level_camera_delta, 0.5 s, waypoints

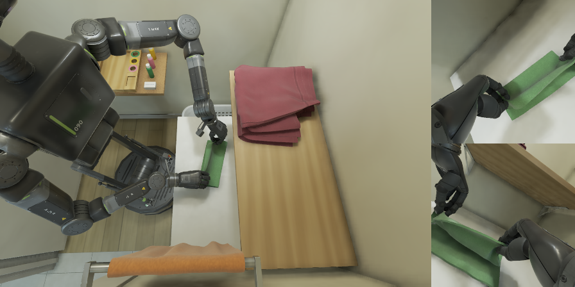R -20 910 218, 61 77 16, 79 -62 -5, 0, tips 16 39 126, 23 51 126, 4 49 126, -13 47 122, -28 49 109. L 16 911 399, -25 97 -4, -93 -23 27, 0, tips 15 -45 123, 26 -58 126, 5 -46 121, -10 -43 56, -22 -42 51. Base. Camera 987, 2 92 39, 100 -3 0

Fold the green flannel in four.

R545475491502499507500t502533484i495481492m501490494r500500500l500500500 L540483491492498484500t503481490i496515494m500502499r500500500l500500500
